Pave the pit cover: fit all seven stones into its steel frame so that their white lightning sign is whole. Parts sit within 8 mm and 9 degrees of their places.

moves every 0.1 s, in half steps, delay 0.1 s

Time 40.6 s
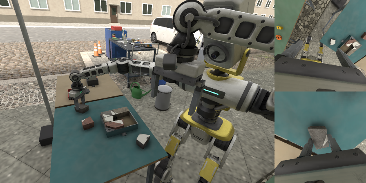C529 R414641438500600499469499405048e482573458 L527558332500600500427500568110e597517318

R500500500500500500490
R513492495500512500490
R537478484500530500500
R560454473498550501500
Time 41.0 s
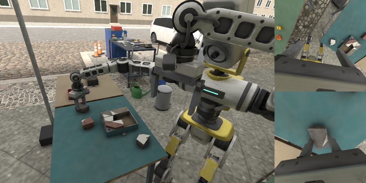C529 R416640437500600500462500407048e483573459 L527558332500600500427500568110e597517318

R581430465500568500500
R592426461500578500500
R599448456500584500500
R603474457499588498500
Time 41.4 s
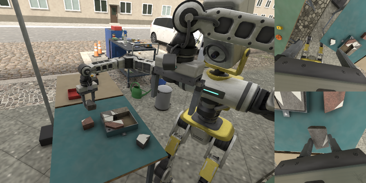C529 R434627430499600500422499438048e490571473 L527558332500600500427500568110e597517318

R605490456499590498500
R606496453499592498500
R608498453499592498500
R607498455499590498500
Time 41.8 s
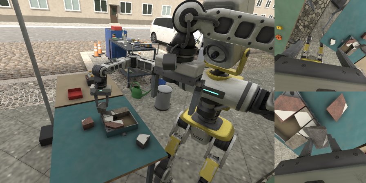C529 R457625420499600500400499501048e496572480 L527558332500600500427500568110e597517318

R605500456499588498500
R603500455499588498500
R603502455500588500500
R602502457500584500500
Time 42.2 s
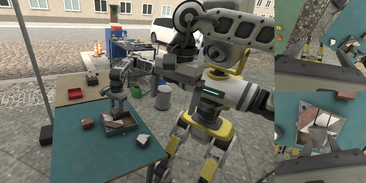C529 R480625411499600500422499563048e497572481 L527558332500600500427500568110e597517318

R585502464499572498500
R560502473499554498500
R537500484499532498500
hold
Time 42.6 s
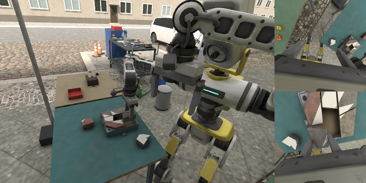C529 R496626404499600501459499591048e493571476 L527558332500600500427500568110e597517318

R504498499
hold
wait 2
R499504498500502500500
R499512498
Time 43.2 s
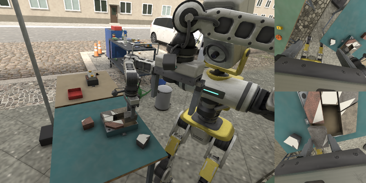C529 R497626404500600500462500592048e492571476 L527558332500600500427500568110e597517318

R501520497
R500528500
R500532500
R500532500
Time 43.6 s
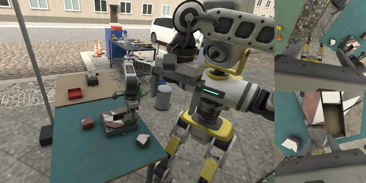C529 R497632403500600500462499593048e492572475 L527558332500600500427500568110e597517318

R500526500
R500520500
R500512500
R500506500
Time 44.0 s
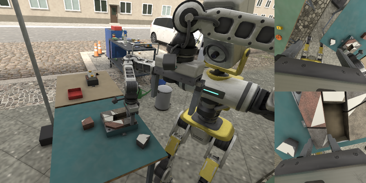C529 R497637403500600500462500593048e492573475 L527558332500600500427500568110e597517318

hold
hold
R500502500500500500528
hold
hold
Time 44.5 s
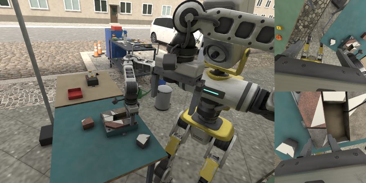C529 R497638403500600500462500593048e492573475 L527558332500600500427500568110e597517318

hold
hold
hold
R500484500
R496472500
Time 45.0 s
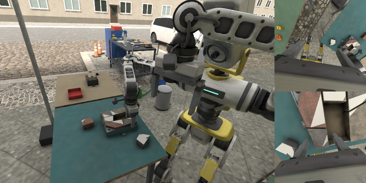C529 R497638403500600500462500593076e492573474 L527558332500600500427500568110e597517318

R474478499500496500500
R448492498500492500500
R418492497500488500500
R394486497500484500500
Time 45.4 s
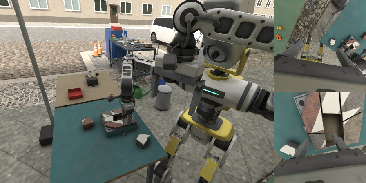C529 R489634403500600500459500591076e492572475 L527558332500600500427500568110e597517318

R382490499500482500500
R380498498501480502500
R380502498501480502500
R380504498500480500500
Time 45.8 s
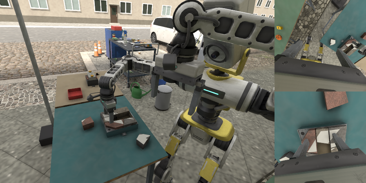C529 R463632402500600500446500584076e489572471 L527558332500600500427500568110e597517318

R386508498500482500500
R397512498499484503500e475498450 Le500500500
R420512498499488503500
R446506499501492502500
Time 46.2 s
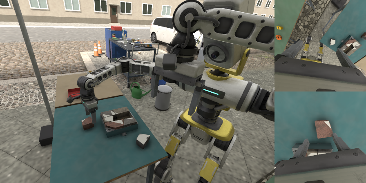C529 R440634402501600500436500577076e483573460 L527558332500600500427500568110e597517318

R474504499501496502500
hold
hold
hold
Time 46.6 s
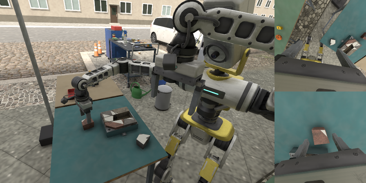C529 R435634402500600500434500575076e482573456 L527558332500600500427500568110e597517318

R500514500
R500526500500498500500
R500530500
R500526500
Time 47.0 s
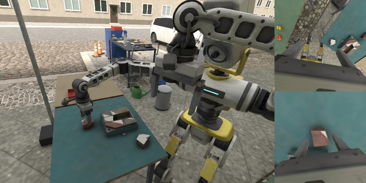C529 R435638402500600500433500575076e482574456 L527558332500600500427500568110e597517318

R500516500
hold
hold
hold
R500498500500500500460
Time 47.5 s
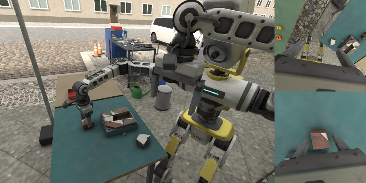C529 R435641402500600500433500574076e481575456 L527558332500600500427500568110e597517318

R500498500500500500460
R500500500500500500460
R500500500500500500490
R500492500500500500490
